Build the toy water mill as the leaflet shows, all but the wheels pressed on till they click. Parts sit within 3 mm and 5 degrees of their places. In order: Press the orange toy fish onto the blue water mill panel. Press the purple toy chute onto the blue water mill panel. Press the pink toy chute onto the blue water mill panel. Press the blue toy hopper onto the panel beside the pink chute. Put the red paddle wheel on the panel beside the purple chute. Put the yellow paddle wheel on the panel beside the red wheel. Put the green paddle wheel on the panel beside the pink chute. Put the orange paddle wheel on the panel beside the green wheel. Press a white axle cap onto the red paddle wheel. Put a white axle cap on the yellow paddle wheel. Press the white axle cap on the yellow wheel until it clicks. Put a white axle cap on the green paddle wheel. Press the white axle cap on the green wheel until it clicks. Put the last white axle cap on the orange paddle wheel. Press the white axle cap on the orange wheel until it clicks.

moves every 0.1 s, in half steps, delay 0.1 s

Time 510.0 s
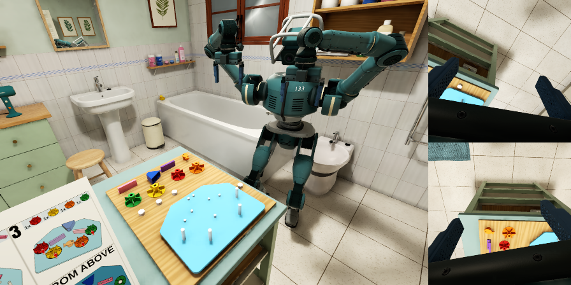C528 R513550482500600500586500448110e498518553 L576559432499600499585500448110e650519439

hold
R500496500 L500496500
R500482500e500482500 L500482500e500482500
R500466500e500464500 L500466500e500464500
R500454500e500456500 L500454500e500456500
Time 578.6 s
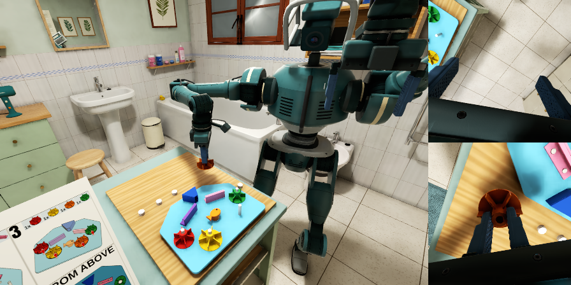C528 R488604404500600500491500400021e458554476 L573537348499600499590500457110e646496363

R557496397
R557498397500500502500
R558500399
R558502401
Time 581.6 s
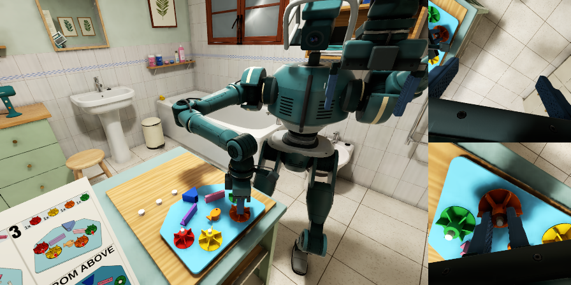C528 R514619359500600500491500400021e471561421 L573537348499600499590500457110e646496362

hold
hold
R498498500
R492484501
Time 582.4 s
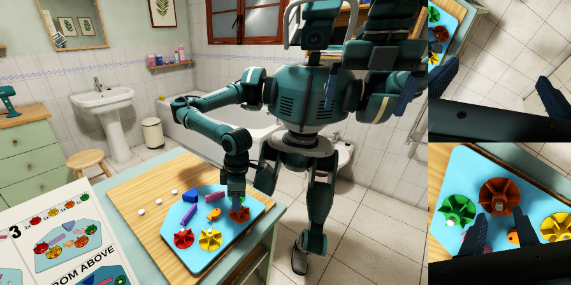C528 R509614361500600500491500400037e468559424 L574537348499600499590500457110e646496362

R390496531500504500500
R386498531500506500500
R386500531500506500500
R388500531500506500500
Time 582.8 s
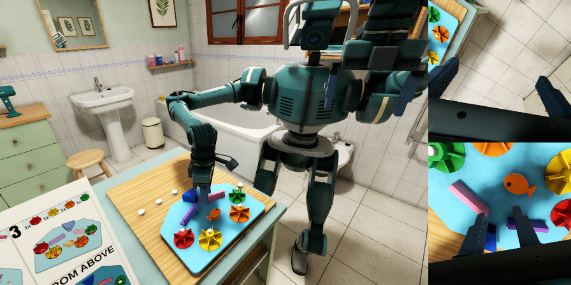C528 R485613367500600500487500401037e462558438 L573537348499600499590500457110e646496362

R388500531500506500500
R389504529500506500500
R395508528500506500500
R411516523
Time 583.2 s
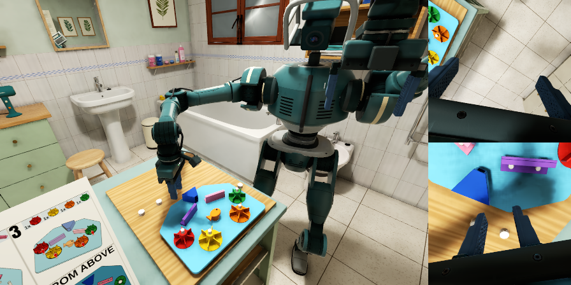C528 R461613374500600500483500402037e459557449 L573537348499600499590500457110e646496362

R432524519
R461528512
R484526502
R498516500
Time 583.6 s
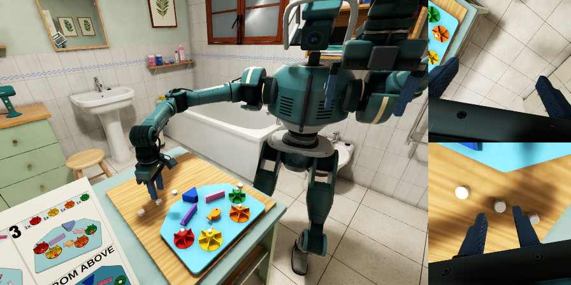C528 R445618378500600500481500402037e458559452 L573537348499600499590500457110e646496362

R500506500
R500500500
hold
R500502500
R502518500500502500500
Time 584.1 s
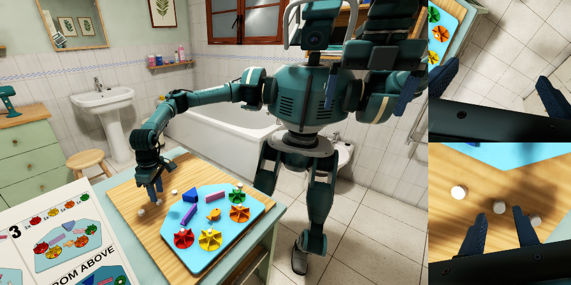C528 R445620378500600500481500402037e458559452 L573537348499600499590500457110e646496362

R502534500
R500538500
R500530500500500500463
R500518500
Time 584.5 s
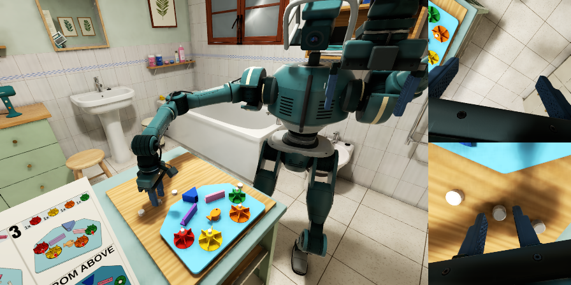C528 R445626378500600500480500402037e459561451 L573537348499600499590500457110e646496362

hold
R500502500
hold
hold
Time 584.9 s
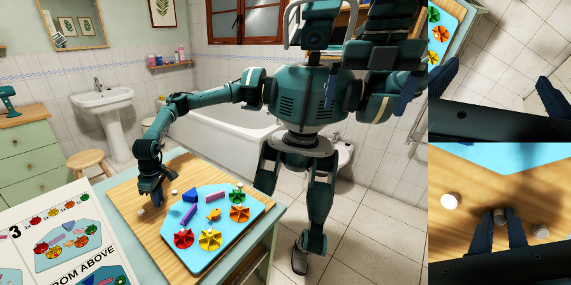C528 R445628378500600500480500402019e459562451 L573537348499600499590500457110e646496362

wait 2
R502476498
R505450492
R519428472e500468478
R537420447e507468454
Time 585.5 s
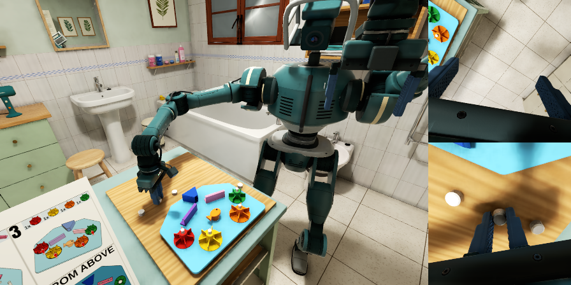C528 R446623377500600500480500402019e459561451 L573537348499600499590500457110e646496362

R556434421
R568458404
R573480395
R571490397
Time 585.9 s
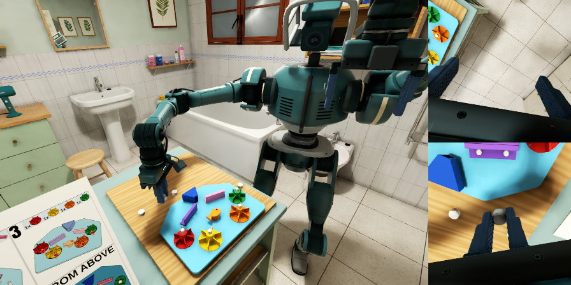C528 R457609362500600500480501402019e462556436 L573537348499600499590500457110e646496363

R564502408498500502500
R552510425
R533520453
R514524479
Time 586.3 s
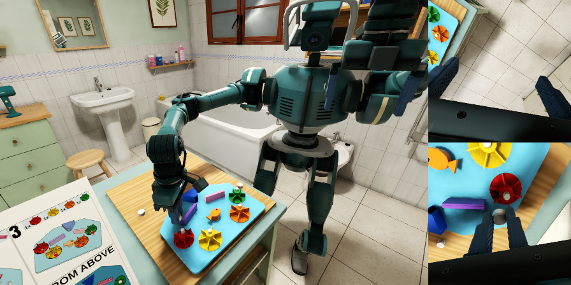C528 R471609342500600500480500402019e473556417 L574537348499600499590500457110e646496363

R503518494
hold
hold
hold
